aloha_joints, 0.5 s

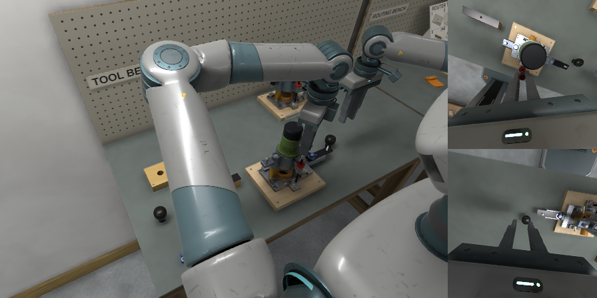R joints 98 71 -90 117 -84 95 -134, 497 -418 147, 0 0 -100, 0 100 0, 31. L joints 109 -4 -91 102 108 -84 -45, 417 -160 195, 0 0 -100, 49 -87 0, 16. Torso joints 684. Base. Camera 38 309 761, 61 -34 -71, -49 -87 0
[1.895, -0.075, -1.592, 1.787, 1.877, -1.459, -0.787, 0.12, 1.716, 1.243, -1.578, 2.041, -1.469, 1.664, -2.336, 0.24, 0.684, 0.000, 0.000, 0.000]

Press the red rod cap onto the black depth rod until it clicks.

[1.875, -0.077, -1.609, 1.794, 1.853, -1.446, -0.781, 0.00, 1.716, 1.243, -1.578, 2.040, -1.469, 1.664, -2.336, 0.24, 0.684, 0.000, 0.000, 0.000]
